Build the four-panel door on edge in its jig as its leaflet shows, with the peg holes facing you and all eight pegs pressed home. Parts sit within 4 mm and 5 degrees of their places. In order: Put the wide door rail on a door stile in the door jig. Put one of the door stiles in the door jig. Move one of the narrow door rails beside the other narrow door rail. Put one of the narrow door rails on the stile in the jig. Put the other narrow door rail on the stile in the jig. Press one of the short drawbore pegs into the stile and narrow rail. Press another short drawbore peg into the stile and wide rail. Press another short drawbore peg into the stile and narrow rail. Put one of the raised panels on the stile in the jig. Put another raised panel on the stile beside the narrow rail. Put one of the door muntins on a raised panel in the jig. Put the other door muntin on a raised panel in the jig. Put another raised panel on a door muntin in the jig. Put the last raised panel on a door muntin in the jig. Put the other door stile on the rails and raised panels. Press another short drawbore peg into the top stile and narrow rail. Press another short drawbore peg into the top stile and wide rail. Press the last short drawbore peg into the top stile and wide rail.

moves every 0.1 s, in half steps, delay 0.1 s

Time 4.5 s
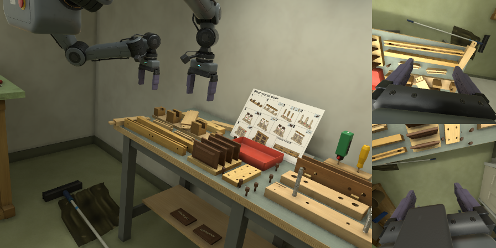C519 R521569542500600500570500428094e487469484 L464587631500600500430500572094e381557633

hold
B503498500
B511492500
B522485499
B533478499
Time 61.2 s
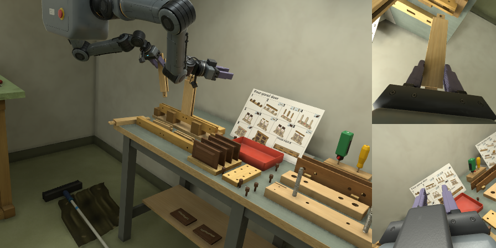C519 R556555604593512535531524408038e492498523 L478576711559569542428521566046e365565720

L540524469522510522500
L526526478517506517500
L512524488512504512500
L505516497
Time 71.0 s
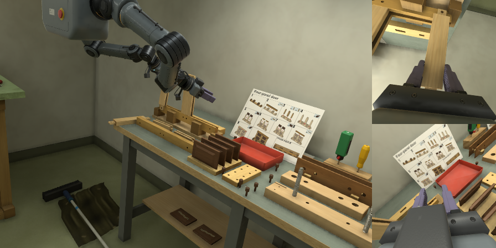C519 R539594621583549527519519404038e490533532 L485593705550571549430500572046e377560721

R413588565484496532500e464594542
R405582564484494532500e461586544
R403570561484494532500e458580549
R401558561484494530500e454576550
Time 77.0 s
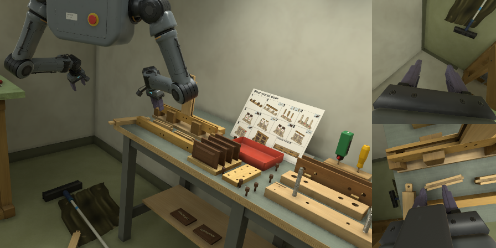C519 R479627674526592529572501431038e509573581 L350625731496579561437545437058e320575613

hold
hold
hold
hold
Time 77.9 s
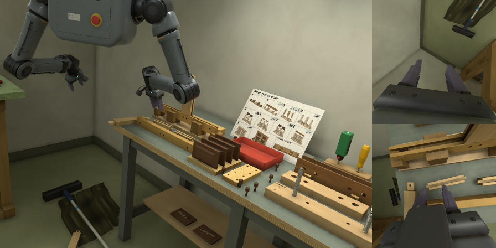C519 R473628675523594525571502430038e503576585 L349625730495579561438545436058e320575612

R406512511482516521500
R401514510480516523500
R401514510480514520500
R411510511482514518500
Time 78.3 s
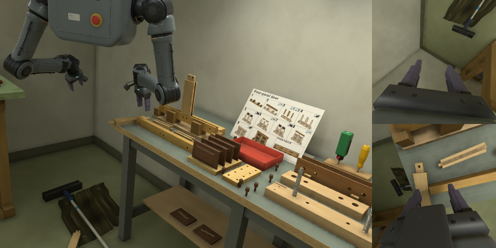C519 R452631677509599509562502421066e482581593 L349625730494579561438545436058e320575612

R430508508486512517500
R459504504492506509500
hold
hold
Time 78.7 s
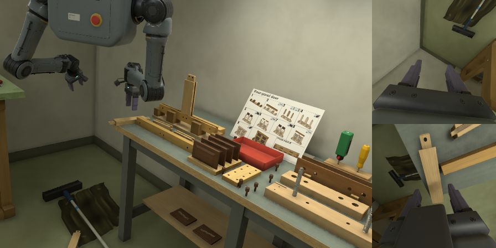C519 R439632679500600500556500417066e472581596 L348624730494579561438545436058e320575612

hold
R500528500
R500556500
R500566497
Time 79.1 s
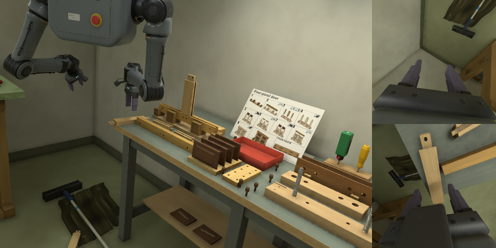C519 R440636679500600500556500417066e470581595 L349625731495579561438545436058e320575612

R498564499
R500554500
R500542500
R500530500
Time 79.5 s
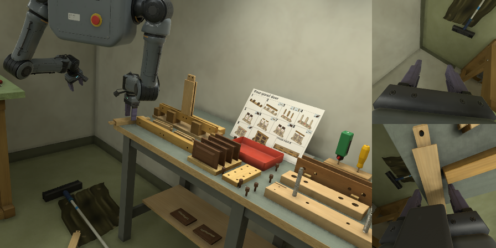C519 R440649679500600500556500417066e465581595 L349625730494579561438545436058e320575612

R500522500
R500512500
hold
R500500500
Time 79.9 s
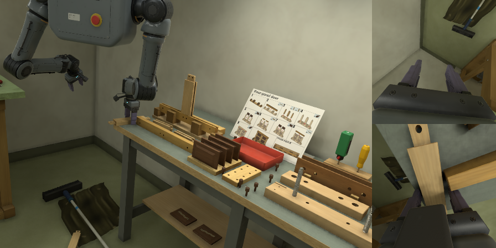C519 R440653679500600500556500417066e464581595 L349625730495579561438545436058e320575612

R500500500500500500460
R500500500500500500460
R500500500500500500460
hold
R500500500500500500460
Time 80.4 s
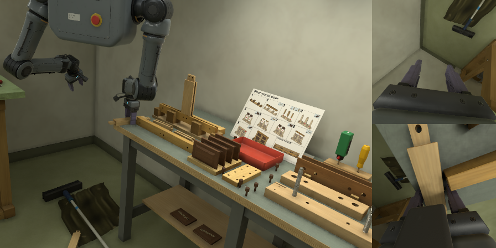C519 R439653679500600500556500417046e464581595 L349625730495579561438545436058e320575612

R500500500500500500490
R500500500500500500490
R500500500500500500490
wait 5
R500480500
R500462500
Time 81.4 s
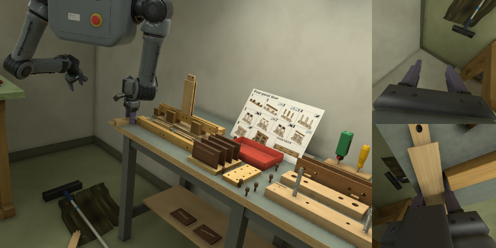C519 R439652678500600500556500417046e464581594 L349625730495579561438545436058e320575612

R500454500
R500454500
R500454500
R501454498
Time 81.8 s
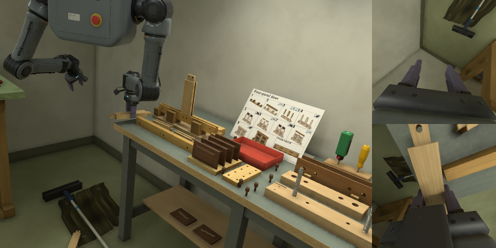C519 R440642678500600500556500417046e468581595 L349625730495579561438545436058e320575612

R515450489
R531446474
R552450455
R568454442
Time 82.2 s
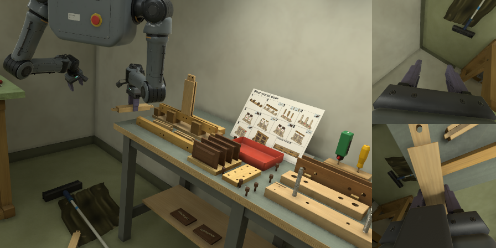C519 R446630673500600500556500417046e477582590 L349624731495579561438545436058e321575612

R576460436
R576466436502500501500
R572470444514502502500
R568472455528506501500
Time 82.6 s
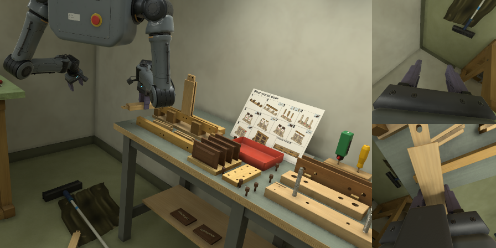C519 R462622659499600505556505417046e486580572 L349624731495579561438545436058e321575612

R569472462535508499500
R571472469536508494500
R565476477532506491500
R560478483528506489500
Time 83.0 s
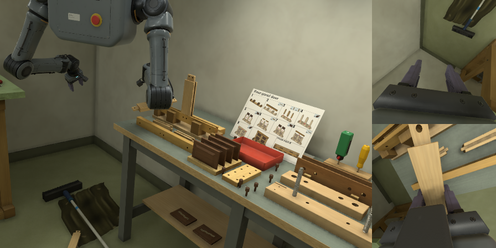C519 R477616652503595531552525418046e478574548 L349625730495579561438545436058e321575612

R563478485527508487500e347464442
R572478483528508482500e338450458
R579476481528508477500
R579476481527508475500e451460465
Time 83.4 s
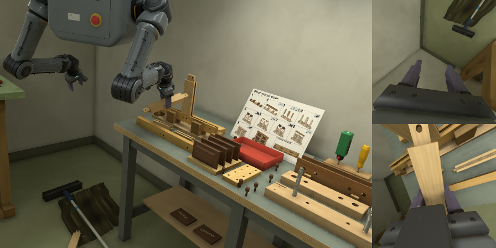C519 R493611648517586549552534422046e449565538 L348624730495579561438545436058e320575612

R577476487527508475500e483470467
R574476490526506473500e498478472
R575476493523506470500e501484477
R573476495520506467500
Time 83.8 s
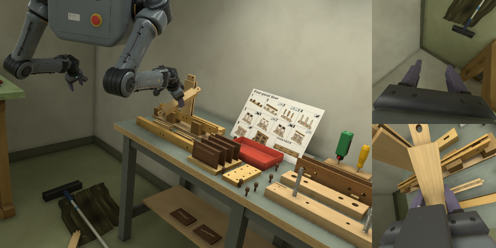C519 R510605645536570562556537426046e447560531 L349625730495579561438545436058e320575612

R571476495517506467500
R569478493516506466500
R568478495516504466500
R565478495513504466500
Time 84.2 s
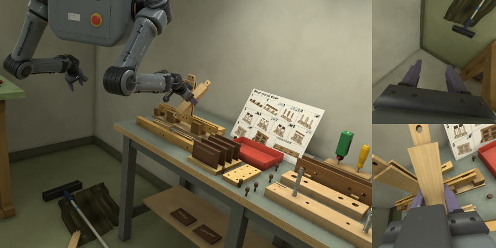C519 R525600644554550568562531428046e449559530 L349625730495579561438545436058e320575612

R565478495512504465500
R562478495512504465500
R561480494510504464500
R561484494509502462500
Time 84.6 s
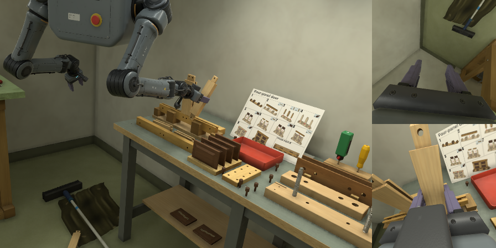C519 R539595642567527569567519428046e452562532 L349625730495579561438545436058e320575612

R556488496507502464500
R552494495507502467500
R541502496505500470500
R527510497504500477500
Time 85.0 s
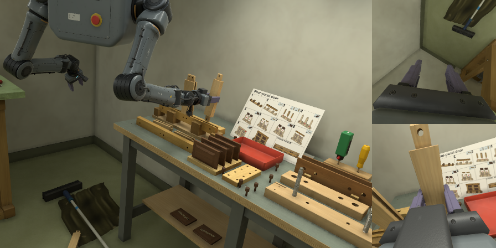C519 R551594641571506570570504429046e458565535 L349625730495579561438545436058e320575612

R515514497502500486500
R506508500501500493500
hold
hold
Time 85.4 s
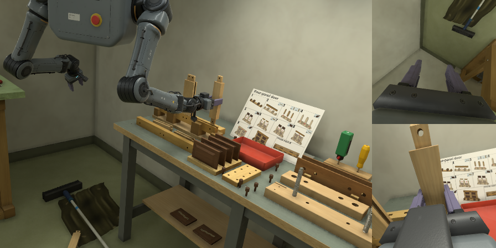C519 R553596641571500570570500429046e459567537 L349625730495579561438545436058e320575612

hold
R498504499
R496508499
R496510499
R498510499
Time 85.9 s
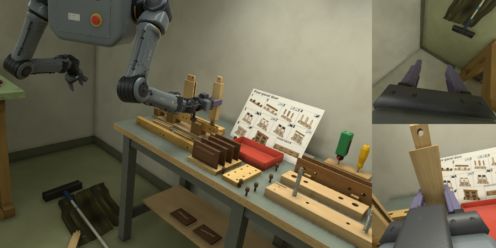C519 R552597641571500570570500429046e459567537 L349625730495579561438545436058e320575612

R500510500
R500510500
R500512500
R500512500
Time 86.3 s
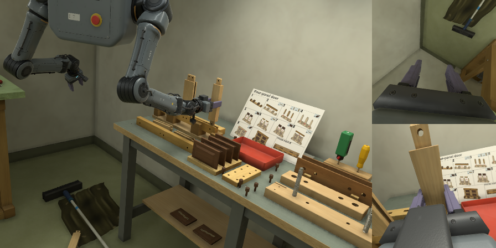C519 R552600641571500570570500429046e459567538 L349625730495579561438545436058e320575612

R500510500
R500510500
R500512500
R500510500
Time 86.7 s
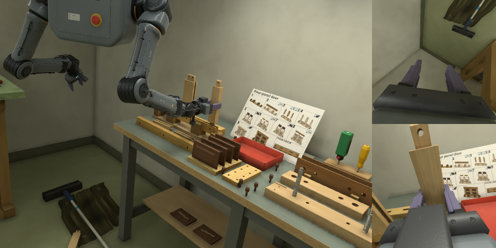C519 R552603641571500570570500429046e459568538 L349625730495579561438545436058e320575612

R500510500
R500510500
R500510500
R500512500
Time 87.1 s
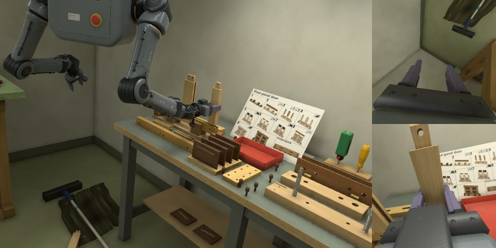C519 R552605641571500570570500429046e460569539 L349625730495579561438545436058e320575612

R500512500
R500510500
R498512499
R500500500
hold
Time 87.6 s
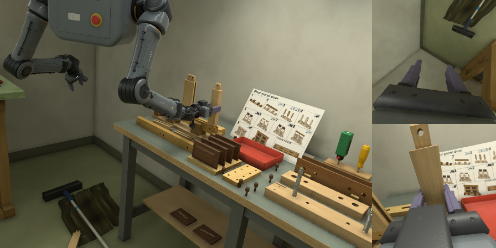C519 R552606641571499570570500429046e460569540 L349625730495579561438545436058e320575612

hold
hold
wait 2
R498500499500502500515 L510520479
R495500496500502500512 L521542454500500500508
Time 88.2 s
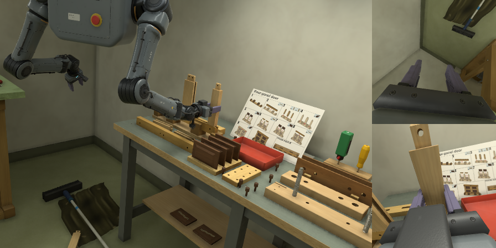C519 R552606641572500570570500428046e459569540 L349625730495579561438545436058e320574611

R477500475 L525560437
R460502458499498502500 L529566433
R457508461491498511500 L530570425493504502500
R470510477486496517500 L531572424485508503500e503496479
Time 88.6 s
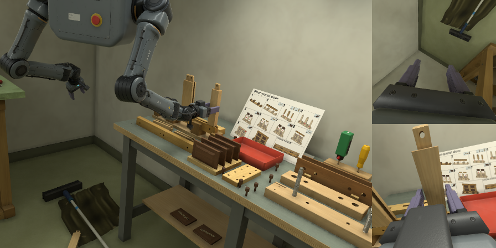C519 R546606635571502570570500429058e454564534 L355638716495580560437544436066e319573604

R477514490480494520500 L534570427477510502500e506498484
R472522489473492522500 L533570425473512503500e512502486
R469526490472492523500 L532572422472514502500e516506490
R471526491473492522500 L534572421472514502500
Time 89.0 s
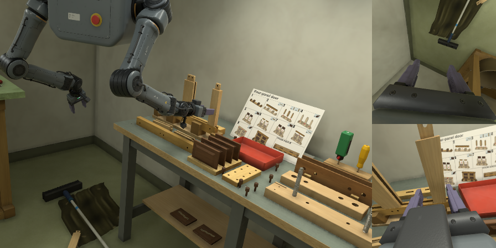C519 R540610632566525571573499432058e454558527 L362654699497589546431532435066e321573601

R470526492472492521500 L532570422472514502500
R470528492470492519500 L532570422470514504500
R470528495469492518500 L532570422470514504500
R470528495469492518500 L531570424472514502500
